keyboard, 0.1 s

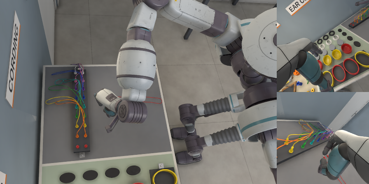R 37 1010 436, -3 99 10, -61 -10 78, 4, tips 24 41 133, 26 76 135, 8 54 93. L 376 815 -38, 0 100 0, 99 0 11, 119, tips 21 14 152, 30 -130 154, 6 -130 154. Base. Camera 1068, 17 87 46, 98 -19 0

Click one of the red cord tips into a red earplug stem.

R> d4 f3 w9 k2 e6 j5
